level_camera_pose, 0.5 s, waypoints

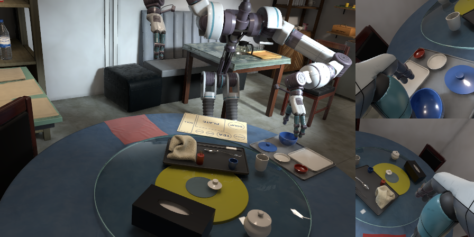R -63 351 1458, 0 100 0, 16 0 -99, 119, tips 21 -14 152, 30 130 154, 6 130 155. L 665 686 1441, -1 100 -1, -15 0 99, 119, tips 22 11 152, 30 -128 154, 6 -129 154. Base. Camera 794, 4 43 90, 100 -9 0
R484588614500600500516500401119t500500500i500500500m500500500 L666672610499600499485500599119t500500500i500500500m500500500 B500500500

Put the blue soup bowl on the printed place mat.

L665686610500600499485501599117t500500501i500501501m500502500
